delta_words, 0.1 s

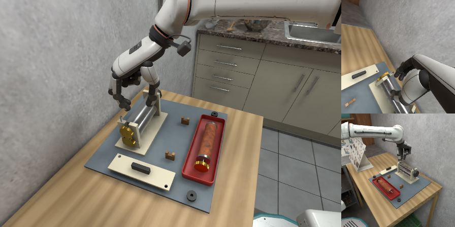R -100 342 433, 0 100 2, -99 0 -12, 46, tips 22 33 176, 34 100 178, 9 100 178, -14 57 92, -30 55 82. Base. Camera 532, 0 67 74, 100 0 0

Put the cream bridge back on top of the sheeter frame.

R right 3 down 7 near 38 tipnear 1 ccw 16 close 1t500500500i500500499m500500500r500500502l501500502 B500500500
